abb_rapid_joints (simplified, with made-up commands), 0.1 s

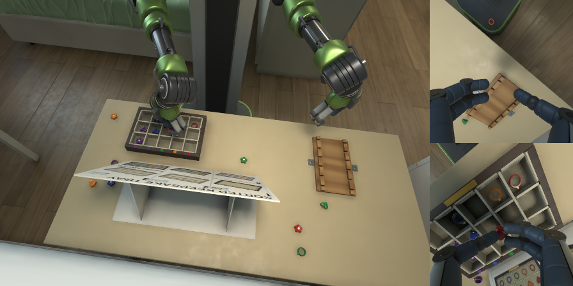R joints -25 -1 86 -23 -112 -38, 396 -114 52, 7 5 -100, 49 87 8, 7, tips 0 -13 130, 12 12 131, -12 11 131. L joints 19 -13 107 -40 -101 -82, 322 379 110, 0 0 -100, -54 84 0, 36, tips 0 27 130, 12 -26 131, -12 -26 131. Torso joints 761. Base. Camera 797 56 730, -48 -3 -88, -11 99 3
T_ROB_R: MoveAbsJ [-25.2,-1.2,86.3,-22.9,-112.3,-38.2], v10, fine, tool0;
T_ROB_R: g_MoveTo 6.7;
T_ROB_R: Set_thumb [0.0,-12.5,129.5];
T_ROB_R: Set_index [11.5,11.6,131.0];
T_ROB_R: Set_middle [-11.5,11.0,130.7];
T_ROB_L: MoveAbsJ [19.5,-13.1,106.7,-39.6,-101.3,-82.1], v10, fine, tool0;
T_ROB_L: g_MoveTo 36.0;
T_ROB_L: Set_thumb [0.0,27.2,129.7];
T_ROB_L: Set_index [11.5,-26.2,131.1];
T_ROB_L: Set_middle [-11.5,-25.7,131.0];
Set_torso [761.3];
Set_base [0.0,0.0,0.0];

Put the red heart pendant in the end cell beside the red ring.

T_ROB_R: MoveAbsJ [-30.8,-1.1,85.7,-32.7,-105.5,-59.2], v400, fine, tool0;
T_ROB_R: g_MoveTo 0.0;
T_ROB_R: Set_thumb [0.0,-8.6,127.2];
T_ROB_R: Set_index [11.5,8.5,129.4];
T_ROB_R: Set_middle [-11.5,8.2,129.0];
T_ROB_L: MoveAbsJ [19.5,-13.1,106.8,-39.6,-101.3,-82.1], v10, fine, tool0;
T_ROB_L: Set_thumb [0.0,27.1,129.7];
T_ROB_L: Set_index [11.5,-26.3,131.0];
T_ROB_L: Set_middle [-11.5,-25.7,130.9];
Set_base [0.1,0.0,0.0];
